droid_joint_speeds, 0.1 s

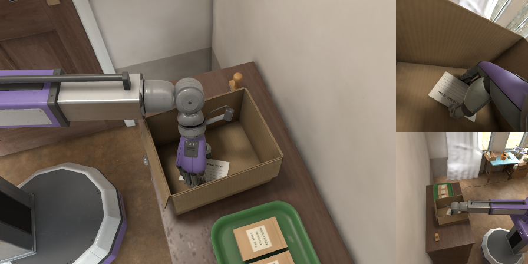R joints 13 87 149 -31 -85 110, 673 -240 31, 23 3 -97, -44 -89 -13, 68, tips 15 6 122, 21 89 123, 4 89 123, -13 89 120, -27 87 105. Torso joints 677. Camera 575 -546 816, 12 47 -87, 96 -28 -2

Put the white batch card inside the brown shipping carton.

[0.00, 0.00, 0.000, 0.00, 0.00, 0.00, 0.23, 0.000, 0.000, 0.000, 0.000, 0.000, 0.000, 0.000, 0.000, 0.000, 0.000, 0.000, 0.000, 0.000, 0.000, 0.000, 0.000]
